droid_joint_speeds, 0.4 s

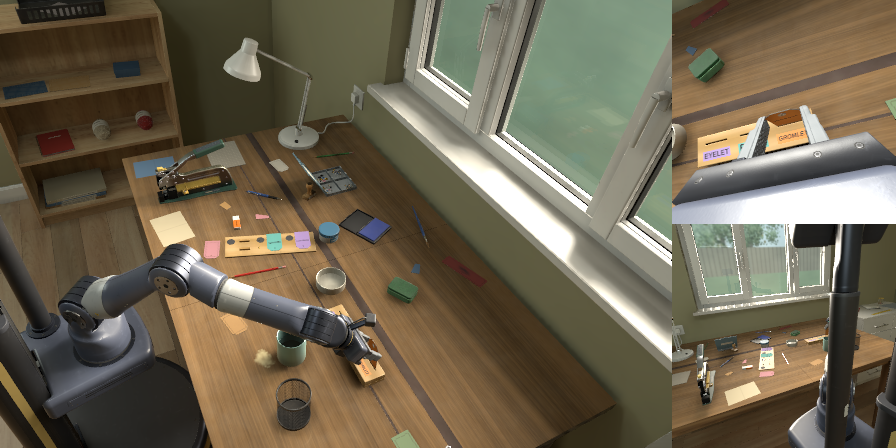R joints 54 57 38 32 56 126, 571 -533 846, 65 -13 -75, -20 -98 0, 47. Torso joints 297. Base. Camera -12 -1048 1929, 49 57 -66, 79 -61 5

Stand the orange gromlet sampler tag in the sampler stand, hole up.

[0.00, 0.00, 0.01, 0.01, -0.01, -0.01, 0.66, 0.000, 0.000, 0.000, 0.000]
